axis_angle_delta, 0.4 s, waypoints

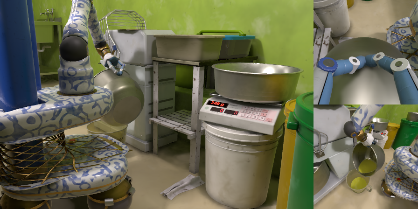R 387 176 546, -5 -80 -59, -85 34 -39, 0, tips 0 -7 141, 6 2 142, -9 4 147. Camera -414 -1027 769, 64 72 -26, 75 -66 1

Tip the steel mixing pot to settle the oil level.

position: 0.0 0.3 0.6; rotation: 0.97 -0.25 0.01 0.7; gripper: 1.1; thumb: 0.0 1.0 -0.6; index: -1.8 -0.9 -1.4; middle: 2.9 -1.5 -2.4
